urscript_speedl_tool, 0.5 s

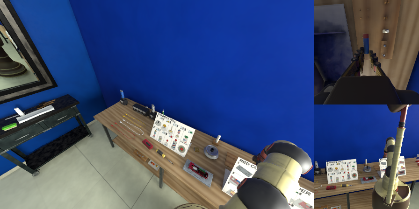R 764 952 387, 0 100 0, 60 0 80, 17. Base. Camera 1015, 0 59 81, 100 0 0

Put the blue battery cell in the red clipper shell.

speedl(in_tool([0.113, 0.114, -0.193, 0.00, 0.00, 0.00]), a=5)
rq_move(229)
set_base([0.000, 0.000, 0.000])
